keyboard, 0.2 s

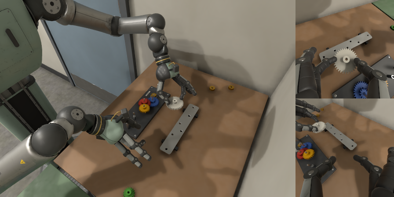R -57 568 343, 72 67 19, 26 0 -97, 44, tips 0 -32 145, 23 102 129, 0 30 147, -23 102 129. L 83 585 514, 28 72 -64, -92 0 -39, 42, tips 0 32 144, 23 -78 145, 0 -28 146, -23 -87 141. Base. Camera 1527, -4 75 66, 100 5 0

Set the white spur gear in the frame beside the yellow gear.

L> a44 r4 s9 e10 x15
